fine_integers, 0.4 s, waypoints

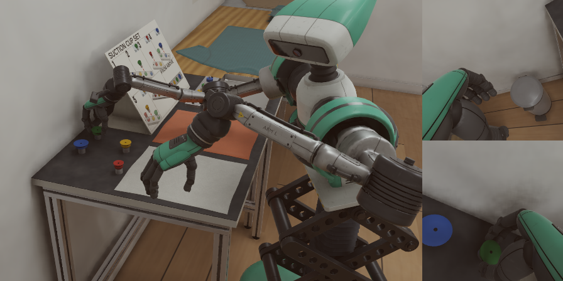R 711 -262 36, 0 -1 -100, 82 -57 0, 33, tips 15 21 124, 24 68 126, 6 70 125, -10 40 66, -21 39 59. L 479 276 192, 0 -1 -100, -100 1 0, 52, tips 15 -14 124, 21 -80 126, 4 -81 125, -12 -81 122, -27 -83 109. Base. Camera 489 1087 772, -9 -86 -50, -100 8 4
71135,-26168,3561,27787,14543,-132,3341,1484,2086,12442,2384,6837,12560,605,7017,12538,-1005,4015,6583,-2136,3908,5946,47934,27576,19230,22054,-22258,28,5192,1542,-1366,12442,2093,-8045,12566,410,-8072,12539,-1243,-8110,12162,-2745,-8273,10948,0,0,0

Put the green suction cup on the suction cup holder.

71126,-26168,3550,27789,14544,-135,1458,1633,3480,12201,2261,6125,12369,609,6301,12334,-1000,4006,6054,-2034,4013,5517,47935,27581,19233,22054,-22259,29,5236,1541,-1355,12441,2097,-8079,12562,407,-8079,12534,-1246,-8118,12160,-2750,-8338,10953,14,15,1
